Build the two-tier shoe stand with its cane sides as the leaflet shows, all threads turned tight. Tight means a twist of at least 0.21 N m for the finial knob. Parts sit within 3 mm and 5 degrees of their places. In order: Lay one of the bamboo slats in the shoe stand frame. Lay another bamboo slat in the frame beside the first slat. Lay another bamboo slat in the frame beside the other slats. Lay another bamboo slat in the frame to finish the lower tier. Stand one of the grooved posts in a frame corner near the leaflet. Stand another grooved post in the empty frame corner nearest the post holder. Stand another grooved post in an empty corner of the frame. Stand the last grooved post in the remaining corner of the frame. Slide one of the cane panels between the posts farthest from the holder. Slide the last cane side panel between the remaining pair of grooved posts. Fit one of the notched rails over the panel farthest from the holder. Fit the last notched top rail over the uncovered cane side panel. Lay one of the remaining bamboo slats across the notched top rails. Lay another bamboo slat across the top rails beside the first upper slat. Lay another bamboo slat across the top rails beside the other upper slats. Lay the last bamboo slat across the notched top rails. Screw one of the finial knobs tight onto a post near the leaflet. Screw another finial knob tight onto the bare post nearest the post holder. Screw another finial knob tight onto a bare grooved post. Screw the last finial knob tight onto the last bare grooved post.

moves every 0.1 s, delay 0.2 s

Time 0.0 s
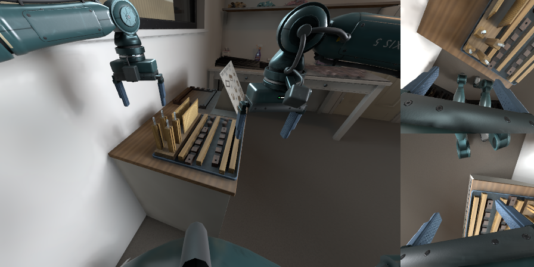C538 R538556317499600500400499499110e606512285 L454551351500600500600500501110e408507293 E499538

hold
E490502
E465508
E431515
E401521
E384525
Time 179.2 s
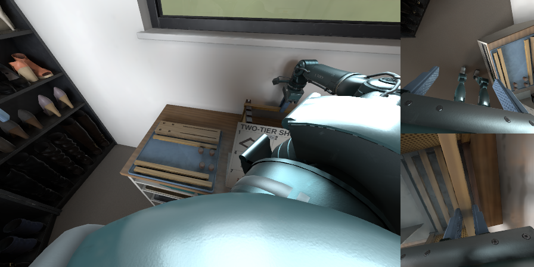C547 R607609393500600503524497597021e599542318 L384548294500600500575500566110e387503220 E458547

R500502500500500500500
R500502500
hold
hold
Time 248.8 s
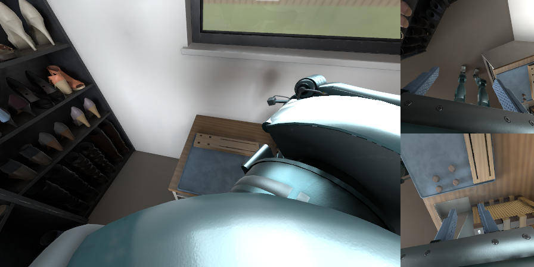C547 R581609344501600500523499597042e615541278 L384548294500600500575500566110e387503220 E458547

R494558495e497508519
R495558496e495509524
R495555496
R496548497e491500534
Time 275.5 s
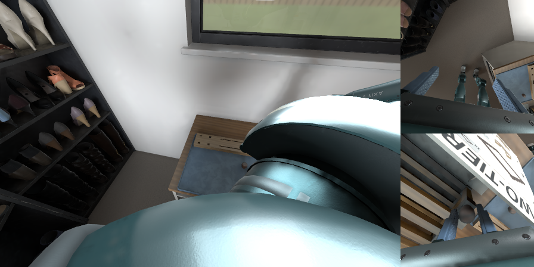C547 R615620343501600500438500422037e609514289 L384548294500600500575500566110e387502220 E458547

R500499501500442500500
R500500501501441500500e505510491
R500500500501441500500
R500500500500441500500e504510492
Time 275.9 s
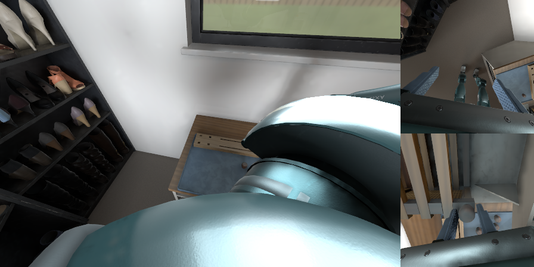C547 R615620343500600500531500405037e611518285 L384548294500600500575500566110e388503220 E458547

R500500499500441500500
R500500500500442500500
R500500500500441500500e502506495
R500500501501441500500
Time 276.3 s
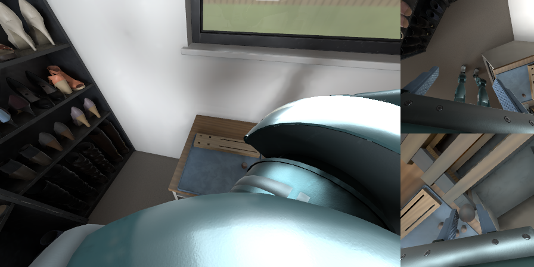C547 R615620343501600500589499453037e612521282 L384548294500600500575500566110e387503220 E458547

R500500500500441501500e503509493
R500500500500441500500
R500500500500442500500
R500500500500442500500e501505497
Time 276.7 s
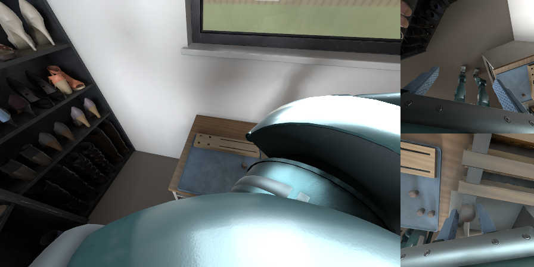C547 R615620343501600500592500539037e613524280 L384548294500600500575500566110e387503220 E458547

R500500501500441500500
R500500500500441501500e502508494
R500500500500441501500
R501500500500441500500
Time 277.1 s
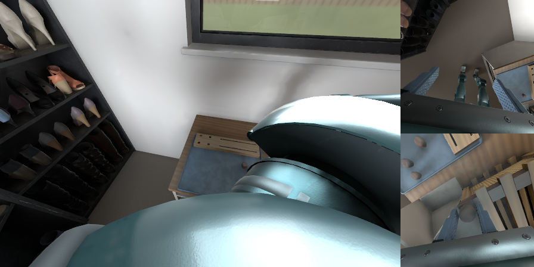C547 R615620343500600500529500596037e614527279 L384548294500600500575500566110e388502220 E458547

R500500500500441500500e501506497
R499500500500442500500
R500500500500441500500
R500500500500441500500e501505497
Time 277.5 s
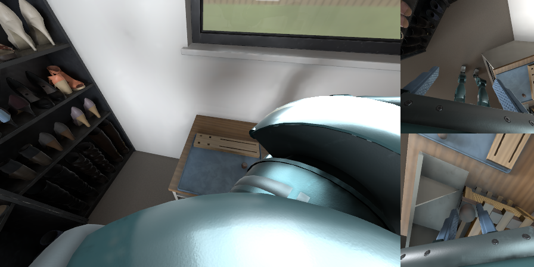C547 R615620343500600500444500583037e614529277 L384548294500600499575500566110e387503220 E458547

R500500501500445501463
R500500500500466501500
R500500500500488500500
hold
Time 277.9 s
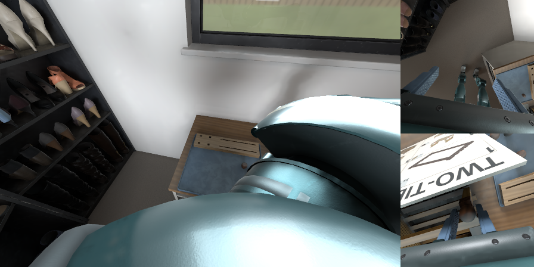C547 R615620343500600500403500524029e614530277 L384548294500600500575500566110e387503220 E458547

hold
hold
R500500500500525500500
R500500500500549500500e499497502
R500501500500558500500e499497501
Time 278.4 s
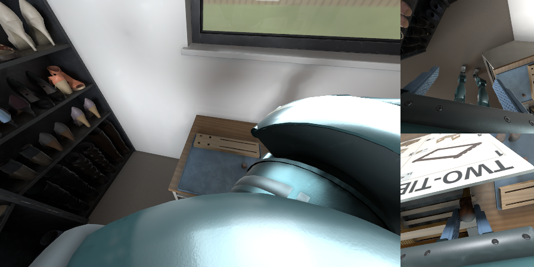C547 R615620343500600500404500527028e614530277 L384548294500600500575500566110e387503220 E458547

R500501500500558499500e500499500
R500501500500559499500
R500501499500559500500
R500501499500559500500e499495503
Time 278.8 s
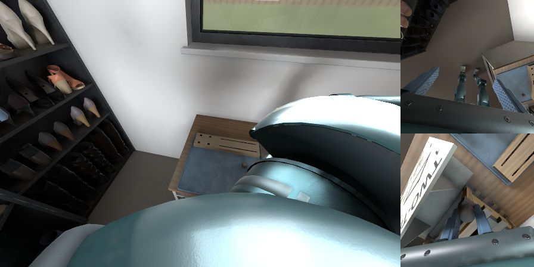C547 R615620343500600500458500591028e614528278 L384548294500600500575500566110e388502220 E458547

R500501500499559500500
R500501500499559500500e499496504
R500501499499559500500
R500501499499559500500e499496503
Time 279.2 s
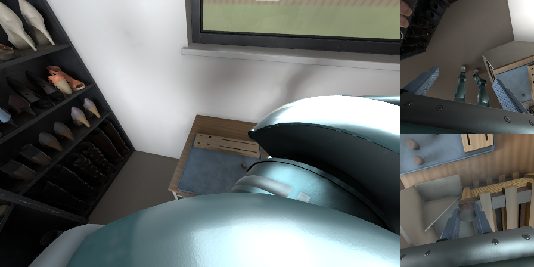C547 R615620343500600500543499590028e614526279 L384548294500600500575500566110e388503220 E458547

R500501499499559500500
R500501500499559500500
R500501500499559500500e498494505
R500501500500559500500
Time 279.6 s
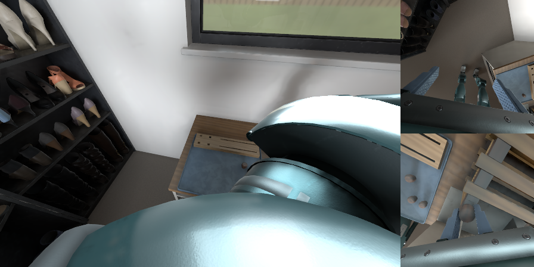C547 R615620343501600500597499524028e613523281 L384548294500600500575500566110e388503220 E458547

R500501500500558500500e498494504
R500501500500558500500
R500501500500559500500e498495505
R500501500500559500500
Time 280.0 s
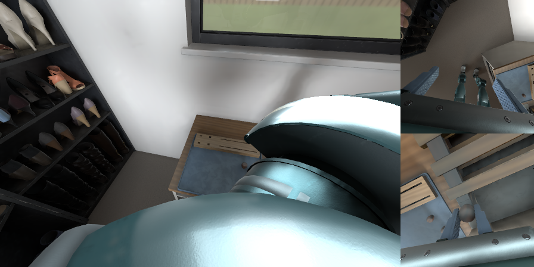C547 R615620343501600500580500440028e612520283 L384548294500600500575500566110e388503220 E458547

R500501499499559500500
R500501499499559500500e496492508
R500501499499559500500
R500501499499559500500e496493509
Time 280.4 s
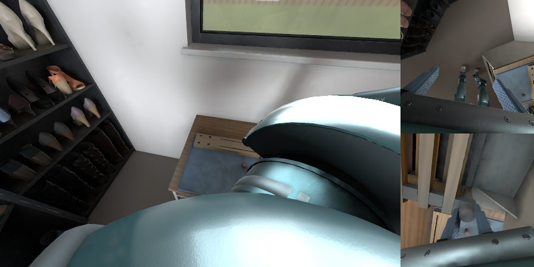C547 R615620343500600500505500400028e610517286 L384548294500600500575500566110e388503220 E458547

R500501499499559500500
R500501499499560500500e494490510
R500500499499556500500
R500500499499536500500
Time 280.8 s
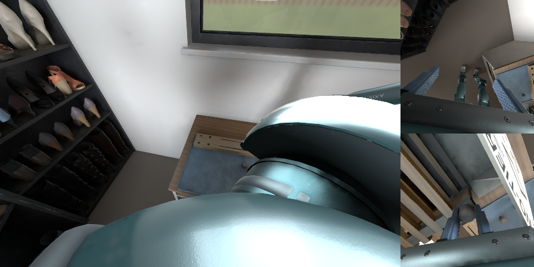C547 R615620343500600501427501432029e608513290 L384548294500600500575500566110e388503220 E458547

hold
hold
hold
R500500500501501500514
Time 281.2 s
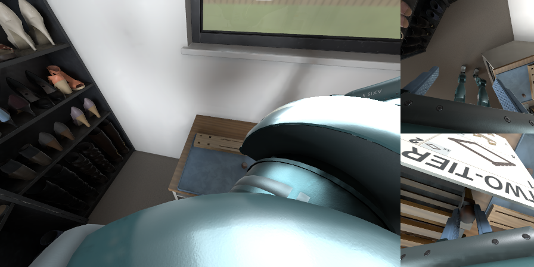C547 R615620343500600500405500467028e607511292 L384548294500600500575500566110e388502220 E458547

hold
R500500500500501500500
hold
R500494501500499500500
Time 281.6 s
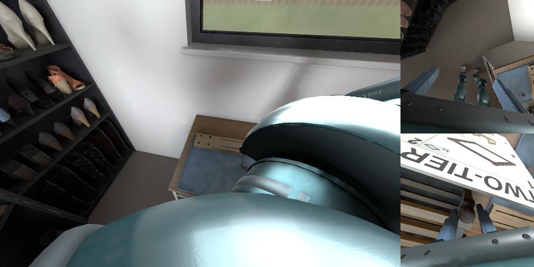C547 R615620343500600500405500468042e607511291 L384548294500600500575500566110e388502220 E458547

R499483500500498500500e500493490
R495472500500488500500e500489483
R488463500500472500500e499487478
R481461500500459500500e499488477
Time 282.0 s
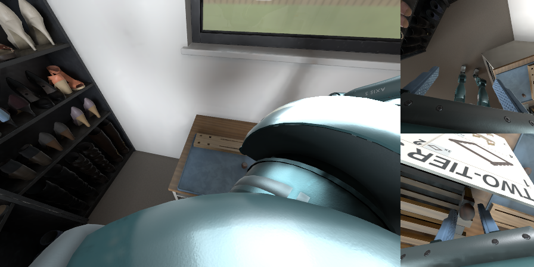C547 R614615343500600500406500465042e607508287 L384548294500600499575500566110e388502219 E458547

R478466500500453501500e500492479
R477472500500450501500e501497483
R477476500500449501500e502500486
R476482500500449501500e503503489
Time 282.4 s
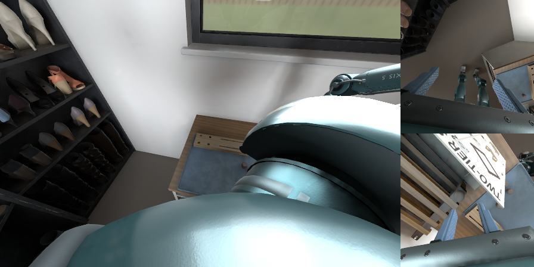C547 R606599343500600500444500417042e607504279 L384548294500600500575500566110e388503220 E458547

R476490500500449501500e503506495
R477496500500448500500e503507499
R477499500500448500500e504508501
R477503499500449501500e504509504
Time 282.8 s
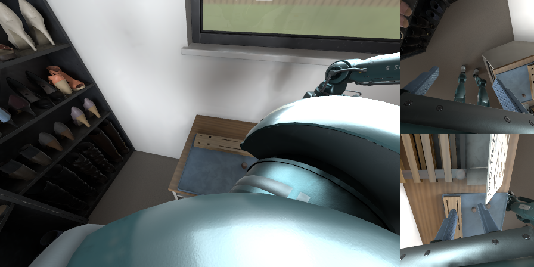C547 R596593343500600500518500402042e608506276 L384548294500600499575500566110e388502220 E458547

R476510499500450501500e504511507
R476520500500449501500e504513513
R476529500501449500500e503514518
R476536499501449500500e502515522
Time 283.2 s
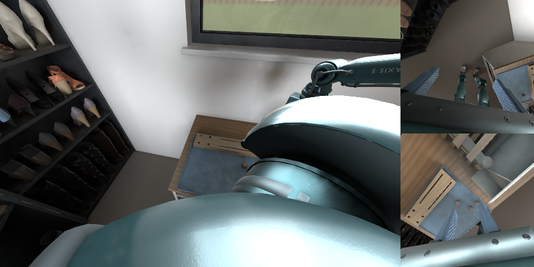C547 R586596343500600499581500442042e610511280 L384548294500600500575500566110e388502220 E458547

R477539499500449500500
R477543499500450501500
R478550499500452501500
R478555499501453500500
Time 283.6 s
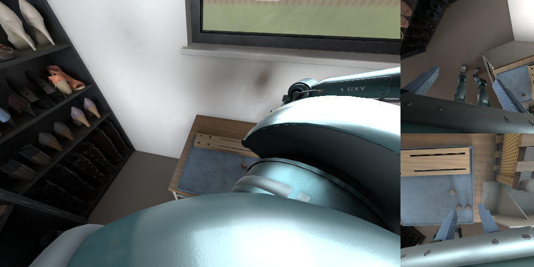C547 R575612343501600499599499515042e609518292 L384548294500600500575500566110e388502220 E458547

R479556500501454500500
R479555499501456501500
R481552499501459501500
R484543499501465500500
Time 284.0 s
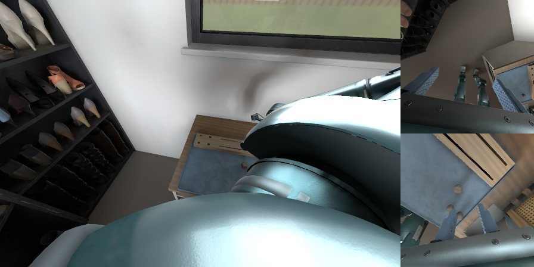C547 R566636343501600500565500576042e603528311 L384548294500600500575500566110e388502220 E458547

R489530500500476500500
R494516500500487500500
hold
R500500500
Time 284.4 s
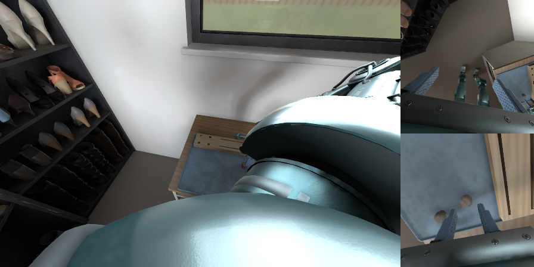C547 R560653342501600500525500597042e597537321 L384548294500600500575500566110e388502219 E458547

R500500500500500500500
hold
hold
R500511500
R500522500
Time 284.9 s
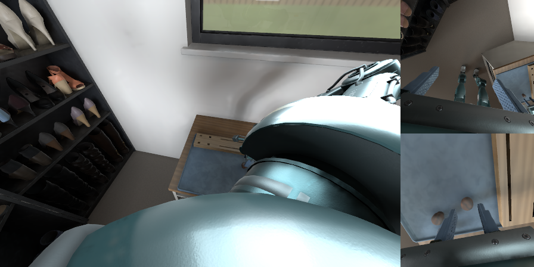C547 R560653342501600500522500597042e597537321 L384548294500600500575500566110e388503220 E458547

R500526500
R500522500
R500513499
hold
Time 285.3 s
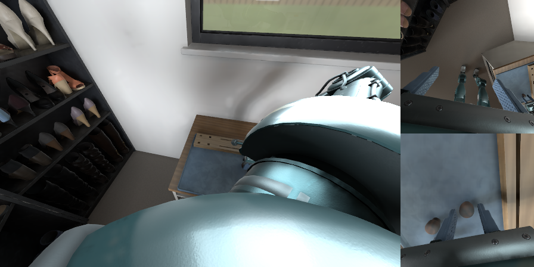C547 R560663342501600500522500597042e593543325 L384548294500600500575500566110e388502219 E458547

hold
hold
R500500500500500500460
R500500500500500500460
R500500500500500500460
